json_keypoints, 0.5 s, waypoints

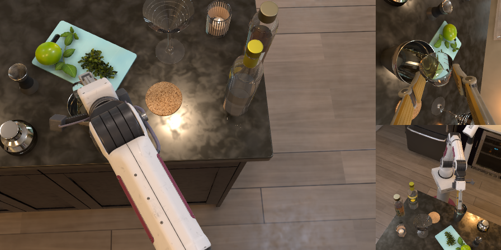R 209 605 1282, 20 64 -74, 26 69 67, 51. Camera 62 210 2115, 26 21 -94, 68 -74 2
{"arm": {"points": [184.8, 527.8, 1370.4, 199.5, 580.3, 1257.7, 217.7, 629.7, 1305.6]}}

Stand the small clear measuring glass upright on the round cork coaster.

{"arm": {"points": [177.4, 527.1, 1367.7, 206.3, 586.6, 1262.8, 196.8, 631.7, 1304.1]}}
